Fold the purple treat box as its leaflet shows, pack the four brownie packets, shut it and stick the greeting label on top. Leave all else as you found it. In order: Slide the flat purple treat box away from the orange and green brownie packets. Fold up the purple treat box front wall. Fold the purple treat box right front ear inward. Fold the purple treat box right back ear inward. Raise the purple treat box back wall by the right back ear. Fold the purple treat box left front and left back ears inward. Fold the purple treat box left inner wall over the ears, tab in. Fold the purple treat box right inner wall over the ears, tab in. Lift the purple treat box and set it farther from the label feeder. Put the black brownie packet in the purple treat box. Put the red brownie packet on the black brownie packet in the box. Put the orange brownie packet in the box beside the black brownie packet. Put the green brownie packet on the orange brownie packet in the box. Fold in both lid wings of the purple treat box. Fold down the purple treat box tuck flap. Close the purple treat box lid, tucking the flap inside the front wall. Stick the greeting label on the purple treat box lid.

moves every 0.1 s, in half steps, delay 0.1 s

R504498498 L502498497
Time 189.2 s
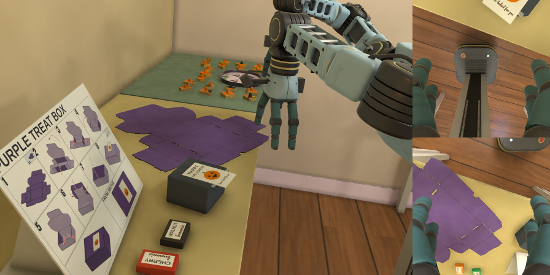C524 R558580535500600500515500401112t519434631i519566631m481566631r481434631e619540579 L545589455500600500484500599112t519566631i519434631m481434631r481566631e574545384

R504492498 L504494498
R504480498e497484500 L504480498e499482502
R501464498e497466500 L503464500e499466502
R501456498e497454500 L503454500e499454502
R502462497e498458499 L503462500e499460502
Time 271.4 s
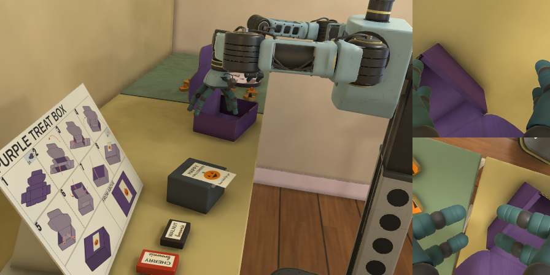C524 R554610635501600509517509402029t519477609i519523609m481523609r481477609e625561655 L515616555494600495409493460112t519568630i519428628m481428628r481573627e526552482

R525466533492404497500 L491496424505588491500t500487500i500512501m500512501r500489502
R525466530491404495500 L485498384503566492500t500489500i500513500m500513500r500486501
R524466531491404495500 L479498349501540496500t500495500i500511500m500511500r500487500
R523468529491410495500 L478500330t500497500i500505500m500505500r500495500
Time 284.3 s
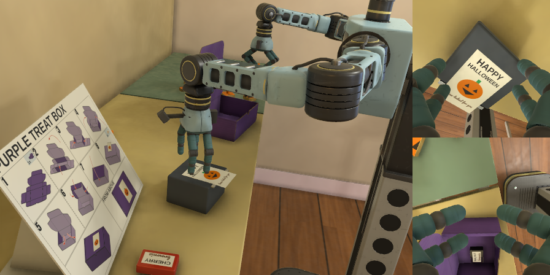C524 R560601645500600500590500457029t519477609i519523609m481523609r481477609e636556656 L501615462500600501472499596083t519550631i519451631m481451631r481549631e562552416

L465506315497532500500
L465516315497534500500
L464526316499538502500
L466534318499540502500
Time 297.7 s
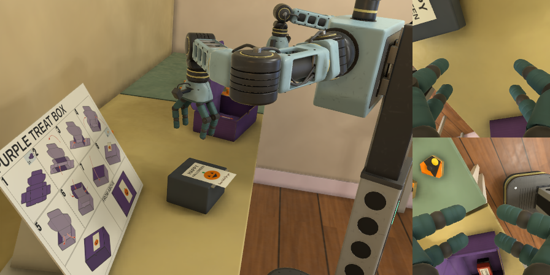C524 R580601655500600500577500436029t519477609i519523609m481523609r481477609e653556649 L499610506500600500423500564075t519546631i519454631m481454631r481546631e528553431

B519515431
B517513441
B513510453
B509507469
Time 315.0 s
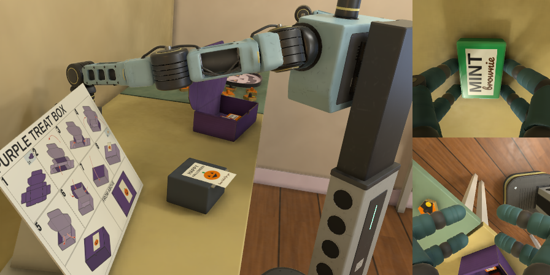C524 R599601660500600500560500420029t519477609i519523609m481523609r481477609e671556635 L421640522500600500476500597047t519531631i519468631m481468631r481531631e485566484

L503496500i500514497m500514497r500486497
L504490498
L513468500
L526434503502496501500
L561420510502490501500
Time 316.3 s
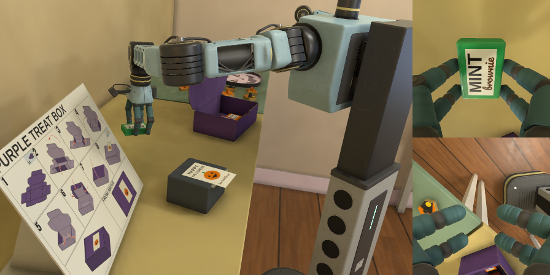C524 R599601660500600500560500420029t519477609i519523609m481523609r481477609e671556635 L463623530498600500454499589044t519530631i519469631m481469631r481530631e493556460

L686472532501470496500
L681472538500470497500
L674474553500470497500e466524565
L653476580500470497500e452536610
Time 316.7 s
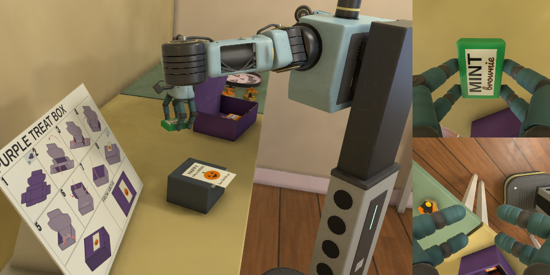C524 R599601660500600500560500420029t519477609i519523609m481523609r481477609e671556635 L492619535499600500440499580044t519530631i519469631m481469631r481530631e493556459

L627480613500470497500e446542656
L603484640500470497500
L586490659501472498500
L580494667501472498500
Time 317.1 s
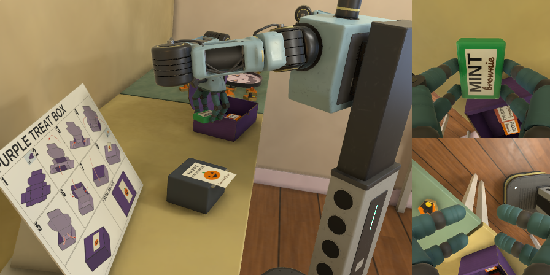C524 R599601660500600500560500420029t519477609i519523609m481523609r481477609e671556635 L514616551499600500428500569044t519530631i519469631m481469631r481530631e485562480

L577496670501472498500
L576498672503472500500
L576498672503470500500
L571508665503472500500
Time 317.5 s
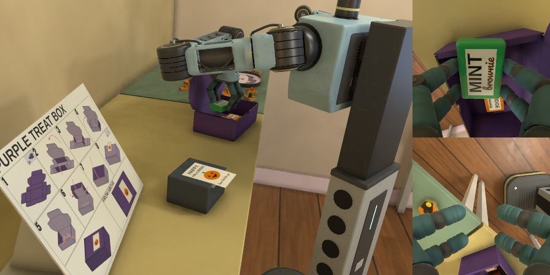C524 R599601660500600500560500420029t519477609i519523609m481523609r481477609e671556635 L526615577500600499418501557044t519530631i519469631m481469631r481530631e487567512

L564526652503474500500
L548554620503480500500
L527584575
L511596534504494501500
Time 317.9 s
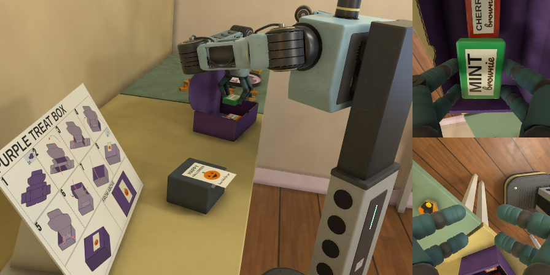C524 R599601660500600500560500420029t519477609i519523609m481523609r481477609e671556635 L536618602500600498411501545044t519530631i519469631m481469631r481530631e499569536

L500586510
L498562499
hold
hold
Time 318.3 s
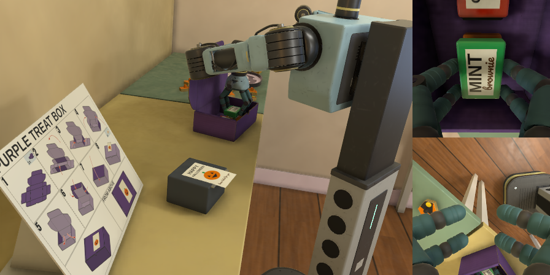C524 R599601660500600500560500420029t519477609i519523609m481523609r481477609e671556635 L537632607500600500410500543044t519530631i519469631m481469631r481530631e504574538

hold
L500500497
hold
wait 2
L498498496
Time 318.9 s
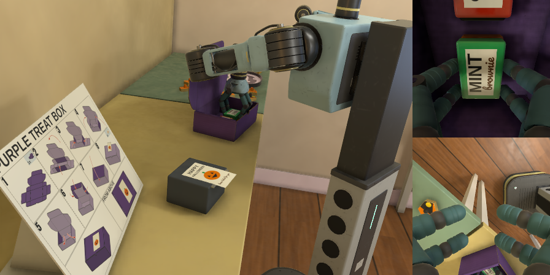C524 R599601660500600500560500420029t519477609i519523609m481523609r481477609e671556635 L537634607500600500410500543044t519530631i519469631m481469631r481530631e504575538

L497498498
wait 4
Lt500496500i500507499m500507499r500493499
Lt500501500i500501500m500501500r500501500
L501496496t500502500i500498500m500498500r500502500
L501490496t500504500i500496500m500496500r500504500
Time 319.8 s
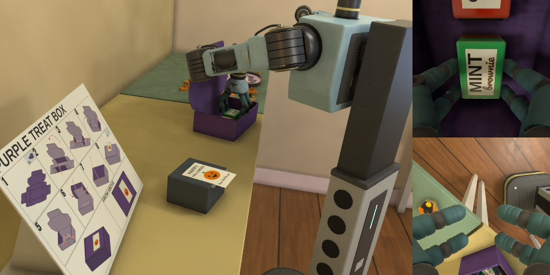C524 R599601660500600500560500420029t519477609i519523609m481523609r481477609e671556635 L537634607500600500410500543046t519531631i519469631m481469631r481531631e504575538

L505456494t500508500i500491500m500491500r500509500
L507418491t500508500
L505384471t500505500i500495500m500495500r500505500
L501372447
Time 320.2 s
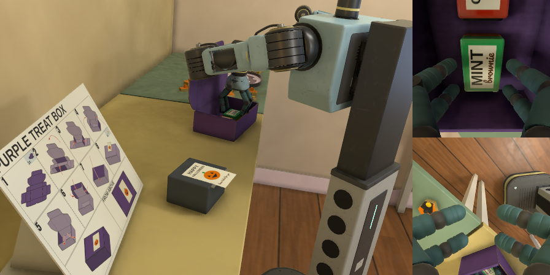C524 R599601660500600500560500420029t519477609i519523609m481523609r481477609e671556635 L537629607500600500410500543060t519538631i519462631m481462631r481538631e503573538

L486374415
L470382392e436436429
L460392377e433426411
L457402377e437414402
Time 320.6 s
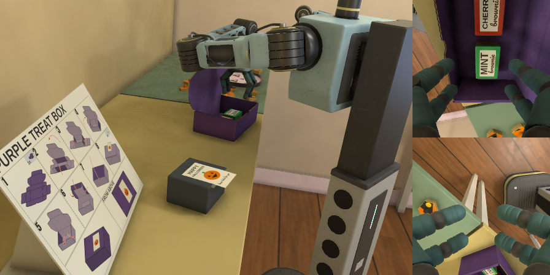C524 R599601660500600500560500420029t519477609i519523609m481523609r481477609e671556635 L536609597500600501410499543063t519540631i519460631m481460631r481539631e496565532

L469430407e460440428
L482460445
hold
hold
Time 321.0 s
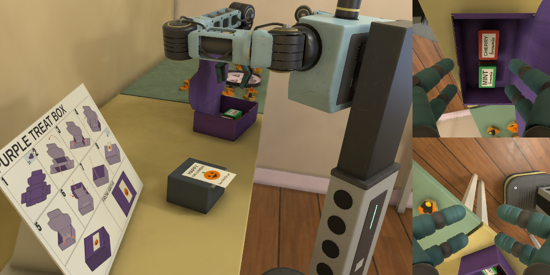C524 R599601660500600500560500420029t519477609i519523609m481523609r481477609e671556635 L530597581500600502410499543063t519540631i519460631m481460631r481539631e487555519

L500498497
hold
B498497504
B494489516
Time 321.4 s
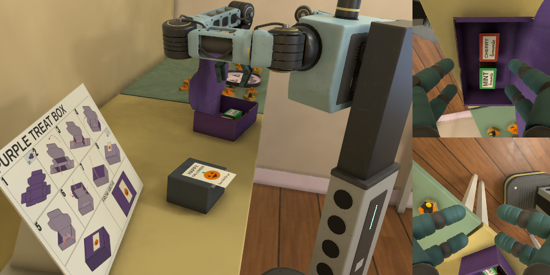C524 R599601660500600500560500420029t519477609i519523609m481523609r481477609e671556635 L530596581500600500410500543063t519540631i519460631m481460631r481539631e487554518

B489476534
B484464550
B480455562
B478450569
